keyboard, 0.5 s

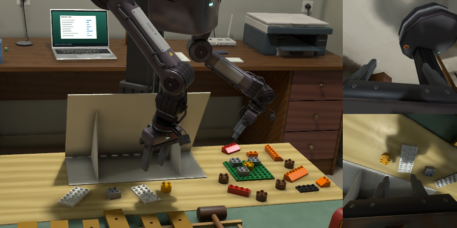R -10 639 1333, -18 96 19, -72 0 -69, 49. L 334 828 2084, -50 87 -1, -17 -10 -98, 110. Base. Camera 1472, 2 34 94, 100 -6 0

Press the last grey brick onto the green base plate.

R> a95 f19 s35 k4 e12 l2
